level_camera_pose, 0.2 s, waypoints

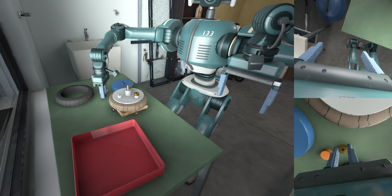R -218 390 673, 0 100 1, -7 1 -100, 24. L 284 216 365, 2 100 0, -64 1 77, 110. Base. Camera 412, 2 52 86, 100 -3 0
R445597418500600501493501400024 L571554341502600500436501577110 B500500500

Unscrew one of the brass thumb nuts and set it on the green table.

R445599418500600501493501400018
